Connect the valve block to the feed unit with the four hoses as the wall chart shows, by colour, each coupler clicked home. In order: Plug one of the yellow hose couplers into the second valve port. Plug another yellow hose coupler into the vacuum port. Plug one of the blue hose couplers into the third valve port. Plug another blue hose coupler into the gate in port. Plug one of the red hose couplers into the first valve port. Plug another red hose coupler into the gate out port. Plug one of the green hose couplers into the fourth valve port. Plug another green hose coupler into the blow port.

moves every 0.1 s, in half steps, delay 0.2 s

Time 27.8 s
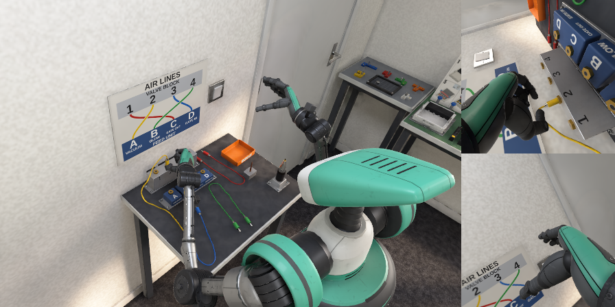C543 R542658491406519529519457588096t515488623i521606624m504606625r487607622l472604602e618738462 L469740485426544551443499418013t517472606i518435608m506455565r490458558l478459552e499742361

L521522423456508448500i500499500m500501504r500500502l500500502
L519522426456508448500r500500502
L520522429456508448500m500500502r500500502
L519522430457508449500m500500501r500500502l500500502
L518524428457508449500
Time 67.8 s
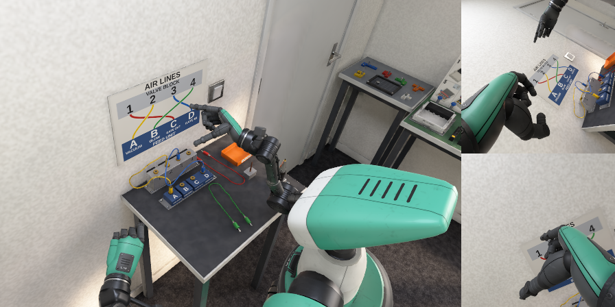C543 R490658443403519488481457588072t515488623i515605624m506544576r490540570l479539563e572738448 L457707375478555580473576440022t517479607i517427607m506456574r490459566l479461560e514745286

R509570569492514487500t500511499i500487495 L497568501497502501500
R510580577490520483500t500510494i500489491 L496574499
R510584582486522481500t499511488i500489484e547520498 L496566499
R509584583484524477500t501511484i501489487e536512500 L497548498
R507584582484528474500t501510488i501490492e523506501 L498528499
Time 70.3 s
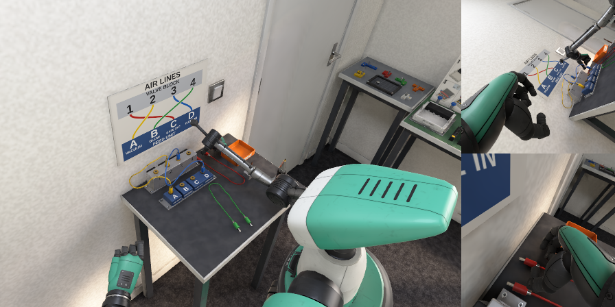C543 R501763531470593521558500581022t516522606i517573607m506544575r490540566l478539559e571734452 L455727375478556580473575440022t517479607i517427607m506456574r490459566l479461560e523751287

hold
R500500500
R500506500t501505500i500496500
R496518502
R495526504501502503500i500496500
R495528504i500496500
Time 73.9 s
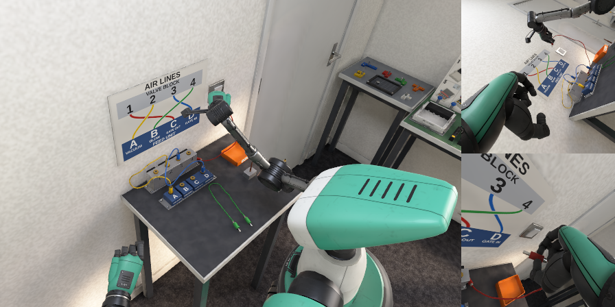C543 R504684498508588548485454587001t518535606i519557608m506545563r490542556l478542551e560717456 L455727375478556580473575440022t517479607i517427607m506456574r490459566l479461560e523751287

R507396425524454454500e455462470
R510406415526454455500e447470449
R514416401526454455500e436478423
R515438386524456454500e435490397
R508468375523458455500e441504380
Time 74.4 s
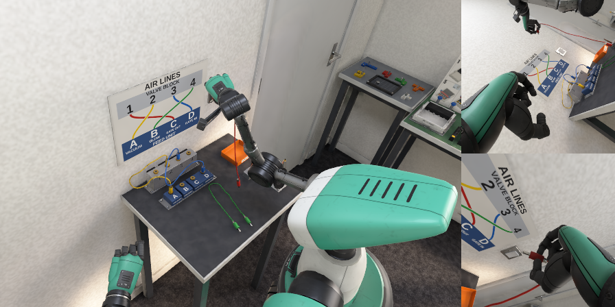C543 R505657480517569570435454560001t518535606i519557608m506545563r490542556l478542551e549707450 L455727375478556580473575440022t517479607i517427607m506456574r490459566l479461560e522751287

R496502371523462460500e460524381
R480538377522464461500e482546398
R465564391519468465500e502556426
R455582406515470467500e516562455
R447594425514476473500e526560491
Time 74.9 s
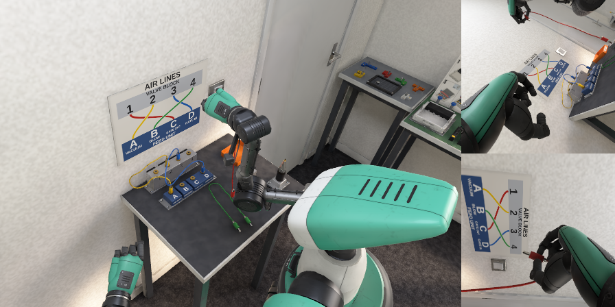C543 R505651450509548587406476523001t518535606i519557608m506545563r490542556l478542551e536711422 L455727375478556580473575440022t517479607i517427607m506456574r490459566l479461560e522751287

R438604448509482480500e532552531
R431610477505488486500e538542565
R427612511e541538564
R425608539e543544544
R426602559
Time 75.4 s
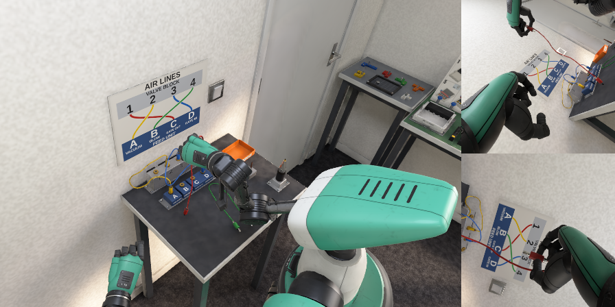C543 R490674433501536593400495503001t518535606i519557608m506545563r490542556l478542551e543724423 L455727375478556580473575440022t517479607i517427607m506456574r490459566l479461560e522751287

R430592571
R434586583e539522539
R436584590e536498568
R440584595e532480580
R442586596e527486560
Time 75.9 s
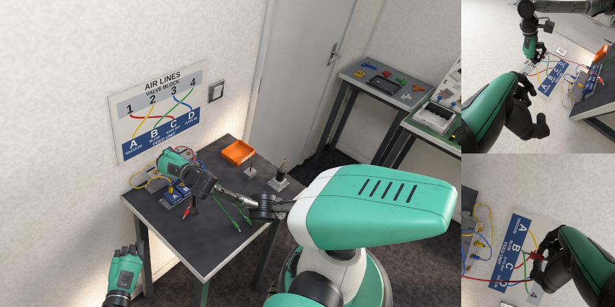C543 R472698447501536593400497502001t518535606i519557608m506545563r490542556l478542551e552733432 L455727375478556580473575440022t517479607i517427607m506456574r490459566l479461560e522751287

R445588595
R446592589
R452598584
R464600574
R475596561
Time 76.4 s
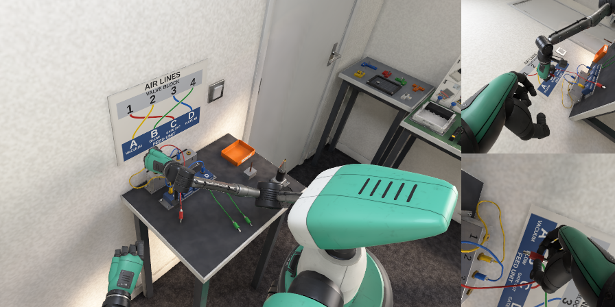C543 R457720470501536593400497502001t518535606i519557608m506545563r490542556l478542551e558731443 L455727375478556580473575440022t517479607i517427607m506456574r490459566l479461560e523751287

R488574543
R497540522
hold
hold
Rt503520487i504480485r500501500
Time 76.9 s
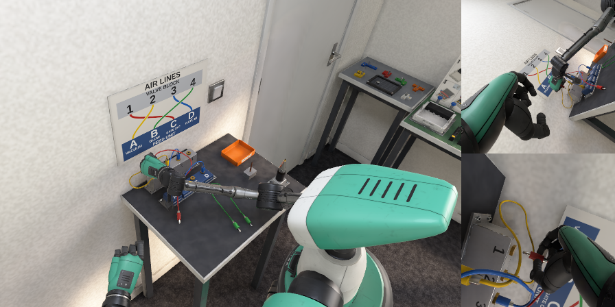C543 R451740482501536593400497502001t518535606i519557608m506545563r490542556l478542551e559732443 L455727375478556580473575440022t517479607i517427607m506456574r490459566l479461560e523751287

hold
hold
hold
hold
hold
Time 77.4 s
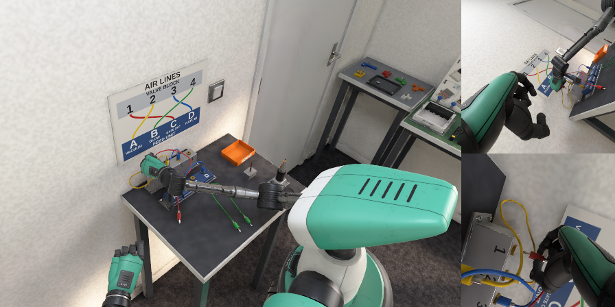C543 R451740483500537593400496502001t518535606i519557608m506545563r490543556l478542551e559732443 L455727375478556580473575440022t517479607i517427607m506456574r490459566l479461560e523751287

hold
R502506501504500498500
R503510502509500497500
R504514501
R502514501
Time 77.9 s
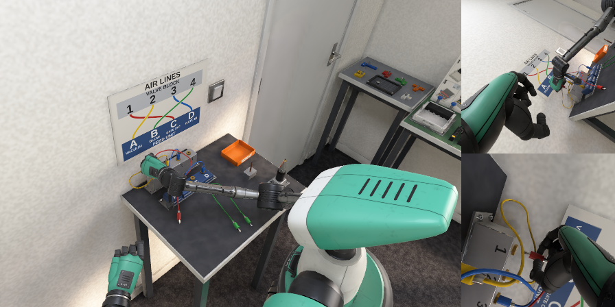C543 R452740483501535594400497502001t518535606i519557608m506545563r490543556l478542551e559732443 L455727375478556580473575440022t517479607i517427607m506456574r490459566l479461560e523751287

R500514500
R500514500
R501508498t503522486i505478485
hold
hold
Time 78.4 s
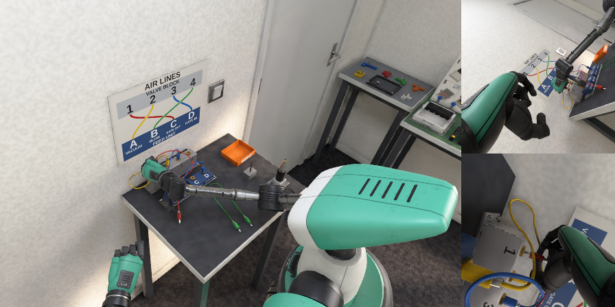C543 R452744483501533595400497502001t518535606i519557608m506545563r490543556l478542551e560733442 L455727375478556580473575440022t517479607i517427607m506456574r490459566l479461560e523751287

hold
R499508502501500498500
R501512503
R502518501
R503524502
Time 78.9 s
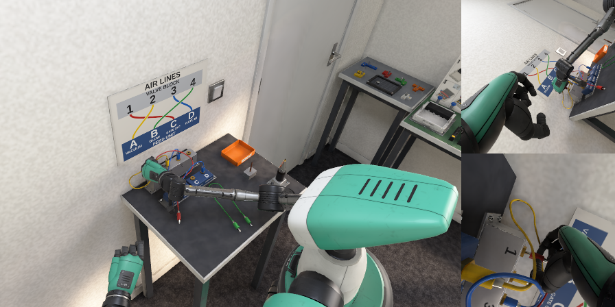C543 R452744483501532595400498502000t517535606i518557608m506545563r490543556l478542551e560734442 L455727375478556580473575440022t517479607i517427607m506456574r490459566l479461560e523751287

R504526505
R504528505
R505530506
R505532506
R505528506
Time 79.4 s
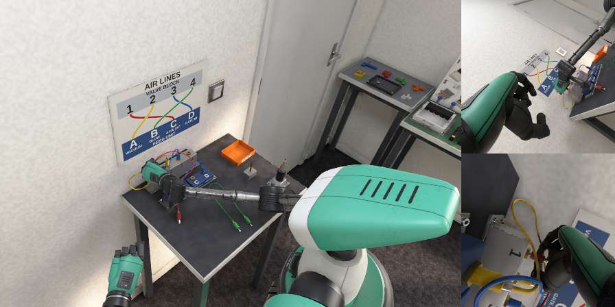C543 R452746483500532595400497501000t516536606i518557608m506545563r490543556l478542551e560734442 L455727375478556580473575440022t517479607i517427607m506456574r490459566l479461560e523751287

R505524506
hold
hold
R504514505
R502504504499500497500
R502498504
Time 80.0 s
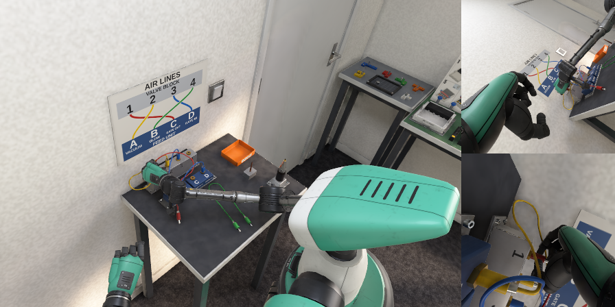C543 R452747483500532595400497501000t516536605i518557608m506545563r490543556l478542551e560734442 L455727375478556580473575440022t517479607i517427607m506456574r490459566l479461560e523751287

R503494502
R503494502
hold
hold
hold
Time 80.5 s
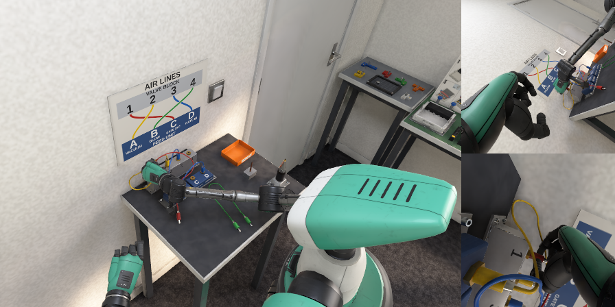C543 R452747483500533594400498501000t518535606i518557608m506545563r490543556l478542551e560734442 L455727375478556580473575440022t517479607i517427607m506456574r490459566l479461560e523751287

Rt503520488i505479486l500500501
R502498501t501511494i502490493m500499504r500498502l500500502
Rt499494499i499507498m500500507r500498506l501497504
R502494497t498487501i498515500m500499510l501497507
R501474477497500501500t498486502i498516500r500499504l500499504
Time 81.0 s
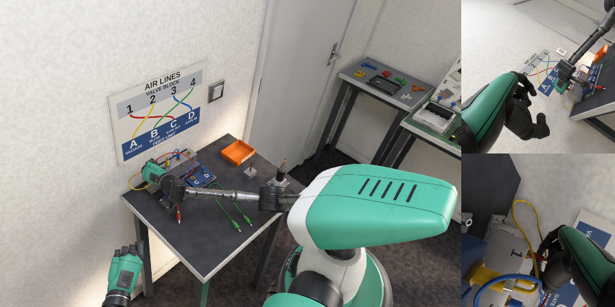C543 R452747483501532595400498501001t518535606i518558608m506544565r490542557l478542552e560734442 L455727375478556580473575440022t517479607i517427607m506456574r490459566l479461560e523751287

R507456451491498499500t499490502i498510500r500500502l500500502
R520456429471492497500t500497500i500503500r500500502l500500502e508506503
R536474423448486494500i500499500m500500501r500500502
R547498431435484492500r500500502
R550516445432482493500r500500502l501500501
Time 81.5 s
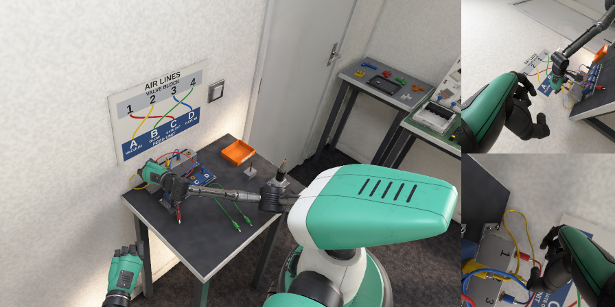C543 R455740472497545589400499498022t516521607i517573607m506543574r490541563l478539558e561735442 L455727375478556580473575440022t517479607i517427607m506456574r490459566l479461560e523751287

R549526453431482491500
R548526458431484491500
R548526458431484491500
R549530456431482491500
R553536451431482491500
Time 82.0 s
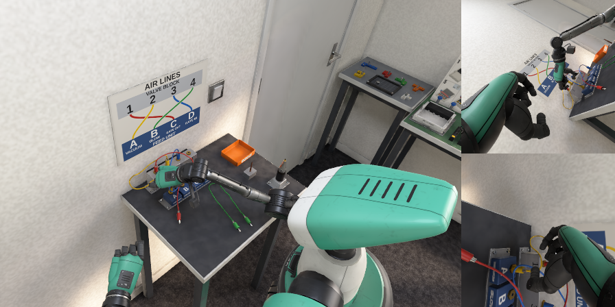C543 R466746457490587549402499482022t516521607i517572607m506543574r490541566l479539559e568741442 L455727375478556580473575440022t517479607i517427607m506456574r490459566l479461560e522751287

R554542450434484491500
R541554461448488494500
R526560476465492495500
R512544489
R502518497494498498500
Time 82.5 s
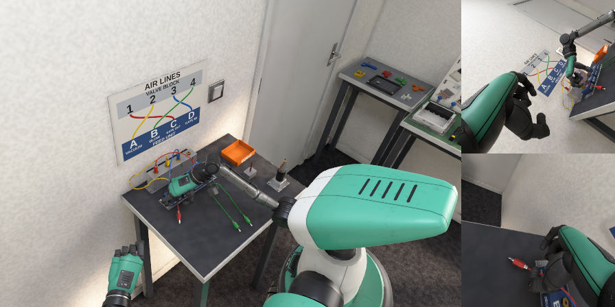C543 R478757444492600498405492471022t516521607i517572607m506543574r490541566l479539559e577748439 L455727375478556580473575440022t517479607i517427607m506456574r490459566l479461560e522751287

hold
hold
R502516501500502500500t500503500i500497500
R501532503500504500500t501505500i501495500
R502540501
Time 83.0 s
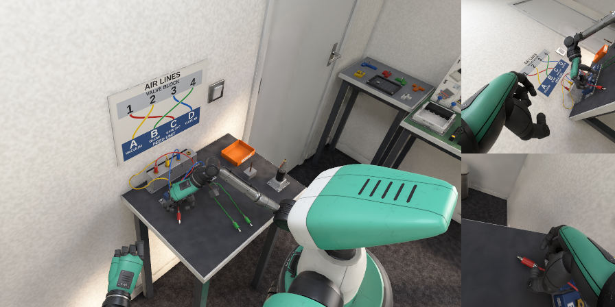C543 R479761443493599493405491470021t516521607i517572607m506543574r490541566l479539559e579749438 L455727375478556580473575440022t517479607i517427607m506456574r490459566l479461560e522751287

R500534500i500495501
R500530500t500502500i500495501
R500522500t500502500i500495500
R500512500t500503500i501494500
Rt500503500i501494500
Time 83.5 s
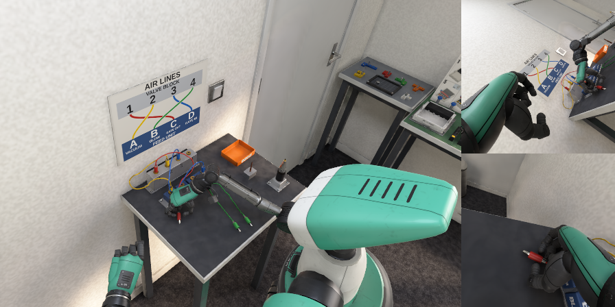C543 R479770443493600493405491471013t517527607i517565608m506543574r490541566l479539559e581751436 L455727375478556580473575440022t517479607i517427607m506456574r490459566l479461560e522751287

Rt500503500i501495500
Rt500503500i500494500
Rt500504500i500494500
Rt501503498i501496497m500500499
Rt502512493i503489491m500500497r500500498l500500498
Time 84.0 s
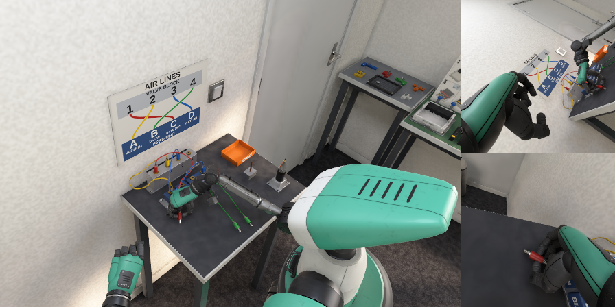C543 R479771443493600493405491472004t517531607i518557609m506543574r490541566l479539559e581751436 L455727375478556580473575440022t517479607i517427607m506456574r490459566l479461560e522751287

Rt502520488i504482486r500500497
Rt503520488i503481486m500500497l501500497
Rt503521488i501479486m500500497r500500497
Rt504520489m500500497r500500497l501501497
Rm500500497
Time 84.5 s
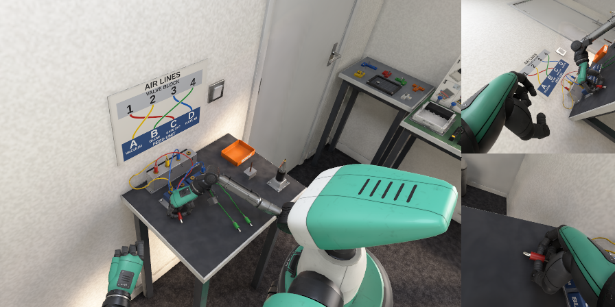C543 R479771443493600493405491472000t516534605i519556607m506543571r490541563l479539557e581751436 L455727375478556580473575440022t517479607i517427607m506456574r490459566l479461560e522751287

R502490501i504479485m500500497r500500497l500500498
R505476503t505520487m500500497l500500498
R514454512509504501500m500500497r500501497l500500498
R528434526519508504500
R542424541534512506500t504520488m500501498l500501499
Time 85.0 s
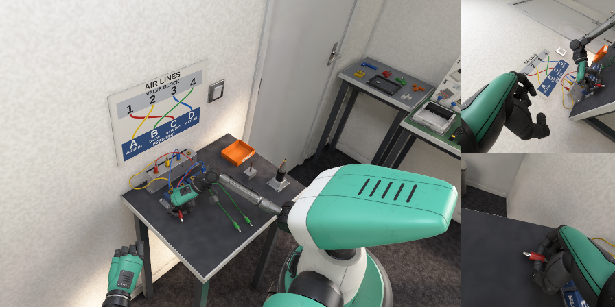C543 R479768444493600494405491472000t516535606i519556608m506543566r490540559l479540553e581751436 L455727375478556580473575440022t517479607i517427607m506456574r490459566l479461560e522751287

R556424553548514508500r499501499l500501499e544498528
R561432559556514509500e554498527
R559438559561512513500
R543452561563508511500m500501499r500501499l500501499
R518468566563504511500
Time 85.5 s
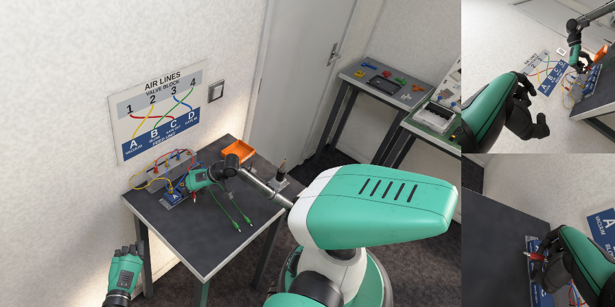C543 R491750457487594531402493480000t516535606i519556608m506544563r490542557l479541552e590750442 L455727375478556580473575440022t517479607i517427607m506456574r490459566l479461560e523751287

R494486569563500511500
R480500569564496512500
R471512567563492511500
R464520570563490511500
R467534562550490508500
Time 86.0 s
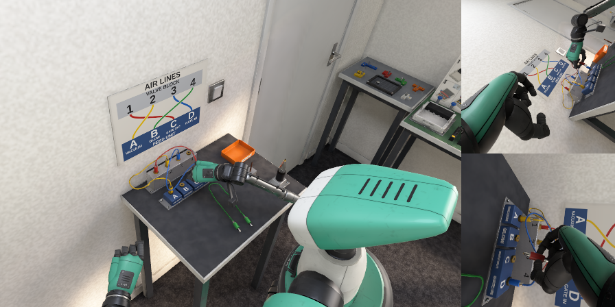C543 R493743476479562576403495477001t516535606i519556608m506545562r490543556l478542551e602747449 L455727375478556580473575440022t517479607i517427607m506456574r490459566l479461560e523751287

R477548545534492504500
R488542525518494502500
R495524511t504521487i505477484
hold
hold
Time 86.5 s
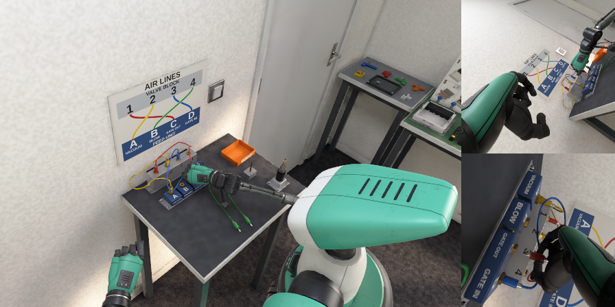C543 R486750488472534590404499470001t516535606i519556608m506545562r490543556l478542551e606747449 L455727375478556580473575440022t517479607i517427607m506456574r490459566l479461560e523751287

R500500500499500502500
R500506500498500503500
R500510500495500507500
R500510500
R500508500
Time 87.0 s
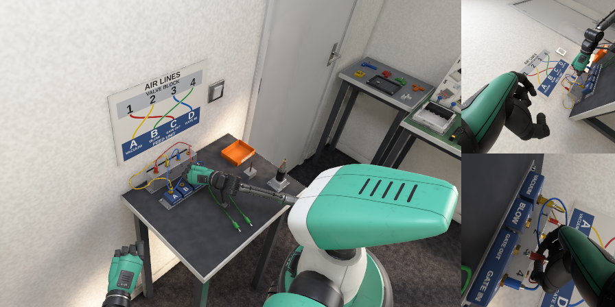C543 R486751488471534590405498470001t516535606i519556609m506545562r490543556l478542551e606747449 L455727375478556580473575440022t517479607i517427607m506456574r490459566l479461560e523751287

R500510500
R500514500
hold
hold
hold
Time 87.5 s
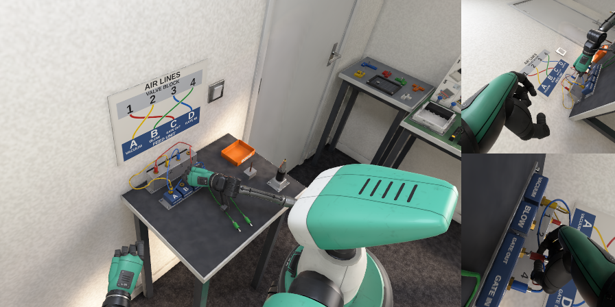C543 R486755488470534589405495470001t516535606i518556609m506545562r490543556l478542551e607749447 L455727375478556580473575440022t517479607i517427607m506456574r490459566l479461560e523751287

R502508501
R503514502
R503520502
R503524502
R503524502
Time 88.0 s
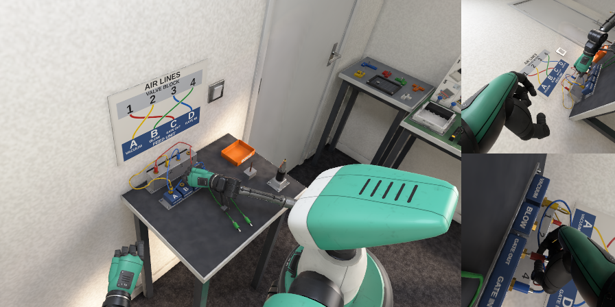C543 R486755488470534589405495470001t516535606i518556609m506545562r490543556l478542551e607749447 L455727375478556580473575440022t517479607i517427607m506456574r490459566l479461560e523751287

R505528503
R505532503
R505536506
R505536506498502496500
hold
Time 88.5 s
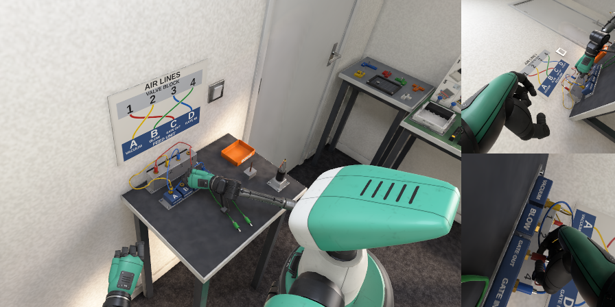C543 R486757488469533589405494469001t514535605i518556609m506545562r490543556l478542551e607750446 L456727375478556580473575440022t517479607i517427607m506456574r490459566l479461560e523750287

hold
hold
R503510502
R502504501
R502498501
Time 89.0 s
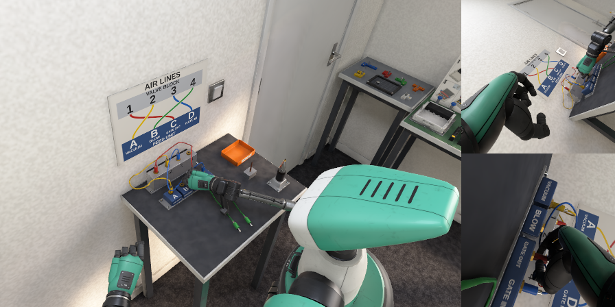C543 R487759488470534589405494470000t514536605i518557609m506545562r490543556l478542551e607750445 L455727375478556580473575440022t517479607i517427607m506456574r490459566l479461560e523751287

R502494501
hold
hold
hold
R500498500t504519489i505479484m500500501r500500501l500500501
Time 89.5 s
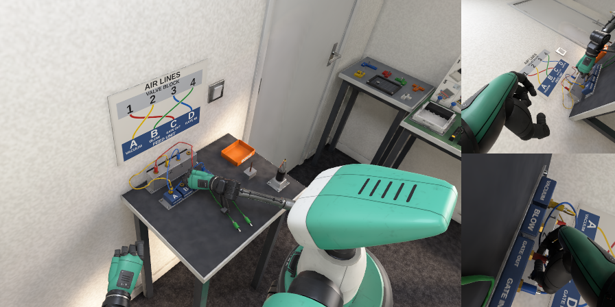C543 R487758488471535589405495470001t516535605i518557610m506545562r490543556l478542551e607750446 L455727375478556580473575440022t517479607i517427607m506456574r490459566l479461560e523751287

R500500500t503507497i502492492m500499505r500499502l500500503
Rt501492501i499509498m500498510r500498505l501498506
R503498495t500488502i498515499m500500507r500498508l501498506
R511488473t500487502i498516499m500500503r500499507l501498505
R524478454494502498500t500491502m500500502
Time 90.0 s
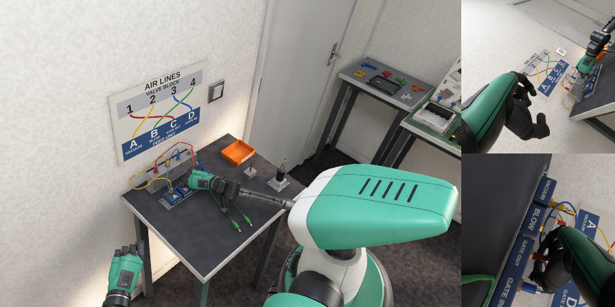C543 R487758488471534589405495470006t517532605i518561607m506543570r490541560l478540555e607750445 L455727375478556580473575440022t517479607i517427607m506456574r490459566l479461560e523751287

R547470449474506492500t501496500i500503500m500499503r500500502
R566472460454510483500t500499499i500499500m500500503l500500501
R576482477443512478500
R578494485439510475500i500499500
R575498486438506474500
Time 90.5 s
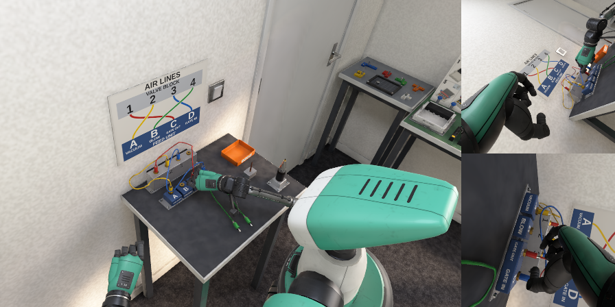C543 R497753478477555581403496476023t517521607i517573607m506543574r490540566l479539559e612749446 L455727375478556580473575440022t517479607i517427607m506456574r490459566l479461560e523751287

R570498480438502474500
R566500470438498474500e506492509
R564500464438496477500
R562500455438492477500
R563502451438488477500
